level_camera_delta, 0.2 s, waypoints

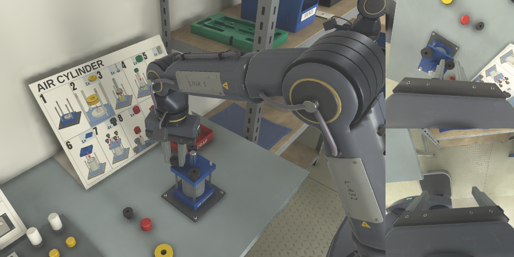R 409 443 738, 0 100 0, 67 0 74, 110. L -48 514 530, 0 100 0, -96 0 28, 24. Base. Camera 650, -1 62 78, 100 1 0

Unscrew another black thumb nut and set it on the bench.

R500500500 L501499501500475500515 B500500500
